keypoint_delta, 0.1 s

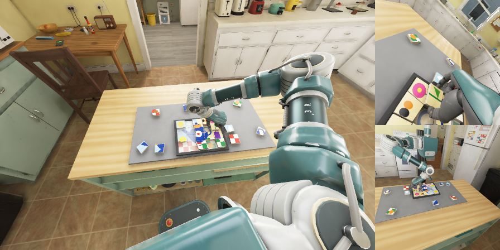R 146 532 380, 7 100 -2, 99 -7 9, 30, tips 15 16 124, 16 77 125, 6 45 63, -10 43 56, -22 42 51. Base. Camera 577, 0 81 58, 100 0 0

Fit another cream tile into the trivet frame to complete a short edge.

R501507500514498502484500499t501508499i500492499m500500500r500500500l500500500 B500500500
